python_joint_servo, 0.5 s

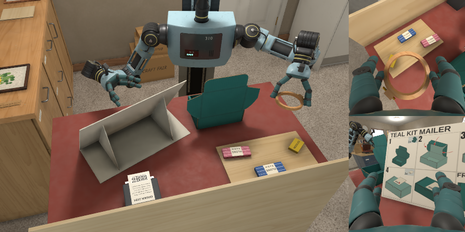R joints 2 24 43 119 -73 90 -132, 422 -311 140, 56 82 -7, 82 -57 -5, 112, tips 19 -66 131, 19 66 131, -19 66 131, -19 -66 131. L joints 58 65 -17 110 -99 97 -79, 512 326 198, 59 -22 -77, -35 -94 -1, 112, tips 19 66 131, 19 -66 131, -19 -57 132, -19 57 132. Torso joints 560. Base. Camera 1354 -88 975, -69 -2 -72, -3 100 0
right.servo_j([0.041, 0.427, 0.757, 2.072, -1.277, 1.564, -2.299])
right.gripper.move(0.112)
right.move_thumb(0.019, -0.066, 0.131)
right.move_index(0.019, 0.066, 0.131)
right.move_middle(-0.019, 0.066, 0.131)
right.move_ring(-0.019, -0.066, 0.131)
left.servo_j([1.014, 1.132, -0.303, 1.919, -1.734, 1.686, -1.372])
left.gripper.move(0.112)
left.move_thumb(0.019, 0.066, 0.131)
left.move_index(0.019, -0.066, 0.131)
left.move_middle(-0.019, -0.057, 0.132)
left.move_ring(-0.019, 0.057, 0.132)
torso.move(0.560)
base.move(0.000, 0.000, 0.000)

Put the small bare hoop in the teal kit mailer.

right.servo_j([0.040, 0.427, 0.756, 2.071, -1.279, 1.563, -2.301])
left.servo_j([1.209, 1.266, -0.270, 2.119, -1.573, 1.819, -1.050])
left.move_middle(-0.019, -0.039, 0.134)
left.move_ring(-0.019, 0.038, 0.134)
